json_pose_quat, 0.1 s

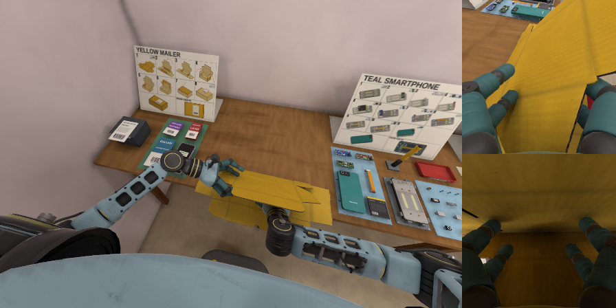R 393 -87 26, 77 -2 -64, 3 100 1, 89, tips 17 -52 131, 19 53 131, -19 43 133, -19 -42 132. L 380 50 108, 11 -90 -42, -99 -15 7, 55, tips 19 36 131, 19 -35 131, -19 -35 131, -19 35 131. Base. Head 12 55. Camera 129 24 629, 56 11 -82, 21 -98 0
{"right": {"position": [0.393, -0.087, 0.026], "rotation": [0.424, 0.017, 0.905, -0.002], "gripper": 0.089, "thumb": [0.017, -0.052, 0.131], "index": [0.019, 0.053, 0.131], "middle": [-0.019, 0.043, 0.133], "ring": [-0.019, -0.042, 0.132]}, "left": {"position": [0.380, 0.050, 0.108], "rotation": [0.372, 0.651, -0.534, 0.391], "gripper": 0.055, "thumb": [0.019, 0.036, 0.131], "index": [0.019, -0.035, 0.131], "middle": [-0.019, -0.035, 0.131], "ring": [-0.019, 0.035, 0.131]}, "base": [0.000, 0.000, 0.000], "head": [0.209, 0.959]}

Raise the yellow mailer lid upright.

{"right": {"position": [0.393, -0.088, 0.020], "rotation": [0.422, 0.015, 0.906, -0.004], "gripper": 0.074, "thumb": [0.018, -0.048, 0.132], "index": [0.019, 0.045, 0.132], "middle": [-0.019, 0.045, 0.132], "ring": [-0.019, -0.045, 0.132]}, "left": {"position": [0.376, 0.051, 0.104], "rotation": [0.371, 0.646, -0.540, 0.393], "index": [0.019, -0.036, 0.131], "middle": [-0.019, -0.032, 0.131], "ring": [-0.019, 0.036, 0.131]}}
